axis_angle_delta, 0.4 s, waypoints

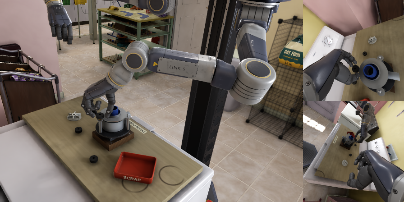R 480 -327 273, 0 0 -100, 22 98 0, 16, tips 17 25 107, 17 68 108, 6 43 74, -10 40 66, -22 39 60. L 555 3 146, 0 1 -100, -57 82 1, 27, tips 15 -26 124, 24 -68 125, 6 -68 125, -10 -40 65, -21 -39 59. Base. Camera 913 550 567, -64 -59 -49, -71 70 7

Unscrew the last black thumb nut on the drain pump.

right position: 0.0 0.0 0.0; rotation: -0.98 0.10 0.19 0.1; thumb: 0.0 -0.1 0.0; index: 0.0 -0.1 0.0; middle: 0.0 0.0 0.0; ring: 0.0 0.0 0.0; little: 0.0 0.0 0.0
left position: 0.1 -0.1 -0.2; rotation: -0.01 0.01 -1.00 40.6; thumb: 0.0 0.0 0.0; index: 0.0 0.2 0.0; middle: 0.0 0.1 0.0; ring: 0.0 0.0 0.1; little: 0.0 0.0 0.1
base: 0.0 0.0 0.0
